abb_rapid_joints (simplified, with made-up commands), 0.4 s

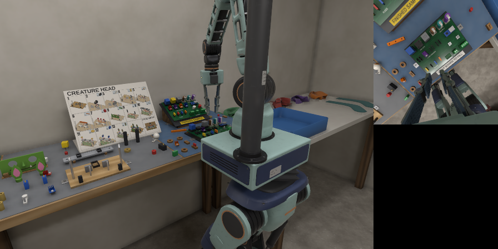R joints -19 7 -38 129 5 46 4, 356 -104 160, -1 -1 -100, -43 -90 2, 27. Torso joints 394. Base. Camera -444 580 448, 79 -53 -33, -56 -82 -3
MoveAbsJ [-19.2,7.2,-38.0,128.9,4.8,45.7,3.7], v10, fine, tool0;
g_MoveTo 27.0;
Set_torso [394.0];
Set_base [0.0,0.0,0.0];

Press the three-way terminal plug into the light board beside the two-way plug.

MoveAbsJ [-33.8,3.0,-30.9,133.0,2.0,45.0,55.4], v400, fine, tool0;
Set_base [-0.1,0.0,0.0];
